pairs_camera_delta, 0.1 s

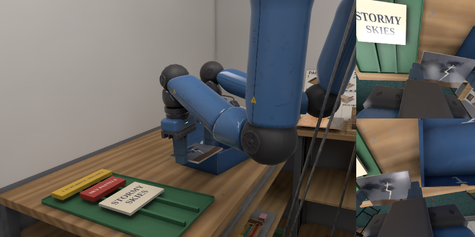R 100 82 954, -2 99 15, 59 -11 80, 0. L 9 112 830, 8 96 26, 58 -26 77, 0. Base. Camera 394, -3 -98 -21

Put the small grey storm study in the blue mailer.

R: position x=+24 y=-13 z=+52 rotation rx=-0.2 ry=+1.5 rz=+0.4 | L: position x=+23 y=-15 z=+60 rotation rx=+0.9 ry=+2.1 rz=-0.1 | base forward=+0 left=+0 turn_left=+0.0
